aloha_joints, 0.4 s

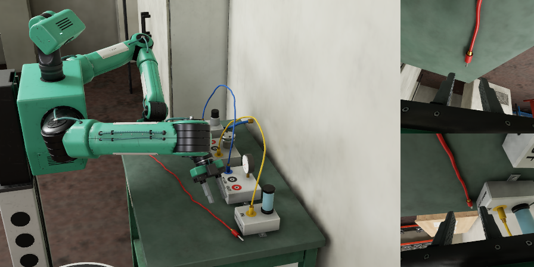R joints 102 31 -125 111 -110 96 -23, 552 -263 89, 20 -62 -76, 96 27 3, 42. L joints 95 36 -118 127 -90 104 20, 376 254 87, -19 60 -78, -95 -32 -2, 42. Torso joints 667. Base. Camera 151 -1611 1103, 21 85 -48, 97 -25 0
[1.661, 0.628, -2.065, 2.212, -1.571, 1.815, 0.356, 0.38, 1.772, 0.535, -2.181, 1.939, -1.924, 1.673, -0.407, 0.38, 0.667, 0.000, 0.000, 0.000]

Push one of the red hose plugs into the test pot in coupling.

[1.686, 0.607, -2.099, 2.208, -1.556, 1.799, 0.340, 0.38, 1.771, 0.525, -2.190, 1.935, -1.929, 1.682, -0.422, 0.38, 0.666, 0.000, 0.000, 0.000]
